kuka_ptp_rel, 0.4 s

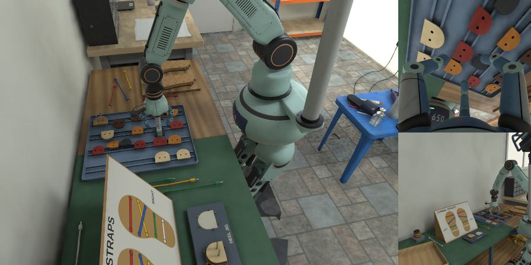R joints -1 32 119 1 24 92, 419 9 86, 0 1 -100, -4 -100 -1, 69, tips 0 -42 146, 37 21 146, -37 21 146. Torso joints 311. Base. Camera 460 800 797, -18 -70 -69, -97 24 0

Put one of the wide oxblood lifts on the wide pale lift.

PTP_REL {A1 0.34, A2 2.82, A3 -0.52, A4 0.02, A5 -2.33, A6 -0.03}
GRIP(69.2)
